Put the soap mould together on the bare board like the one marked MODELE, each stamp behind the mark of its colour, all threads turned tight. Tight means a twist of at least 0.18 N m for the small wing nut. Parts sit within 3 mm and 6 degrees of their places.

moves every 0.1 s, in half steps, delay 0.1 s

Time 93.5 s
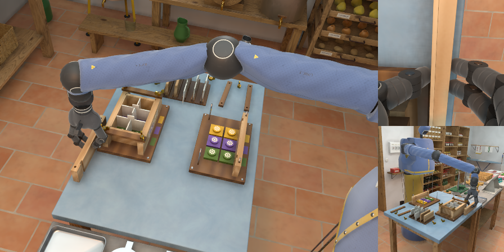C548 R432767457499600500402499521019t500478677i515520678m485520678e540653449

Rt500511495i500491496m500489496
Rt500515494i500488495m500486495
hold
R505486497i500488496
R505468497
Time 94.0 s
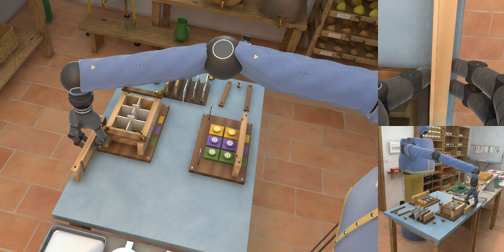C548 R432766457499600500402499521017t500479676i515518678m485518678e540653449

R507440497
R511410498i500489496
R513384498e505428505
R515370499e504418499
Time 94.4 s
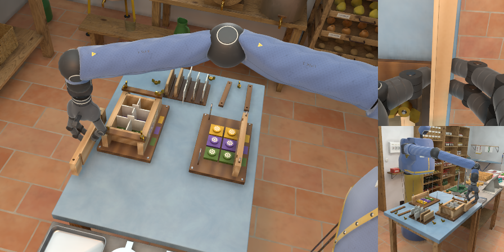C548 R433750457499600501402499521017t500479676i515518678m485518678e542640455

R525368499e511406506
R542374502e525402527
R565400511e544412558
R591438514498500498500e561440585
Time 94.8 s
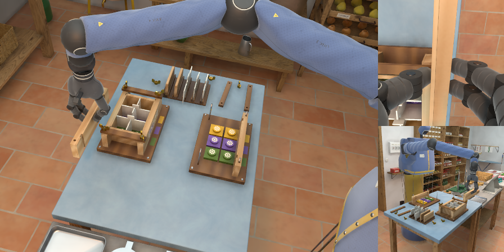C548 R443724459499600501402498521017t500479676i515518678m485518678e551618466

R607470517e570462597
R619484519e579456595
R627492519e586454590
R633496516e590470591
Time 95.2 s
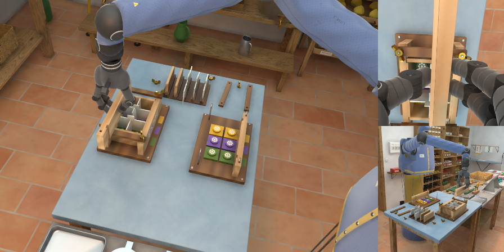C548 R464722463499600501402498521017t500479676i515518678m485518678e569607487

R633496518e590486589
R635496520e592492583
R633496520e593496577
R633496520e596498572
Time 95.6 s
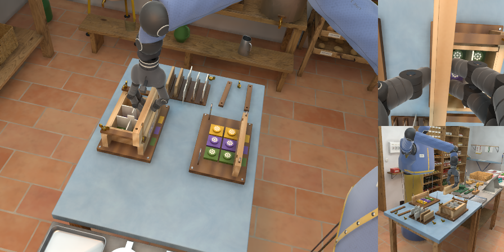C548 R491722467498600501402498521017t500479676i515518678m485518678e590603506

R633498520e599500568
R631500520e600504563
R631504518e599510558
R629518517e599520556
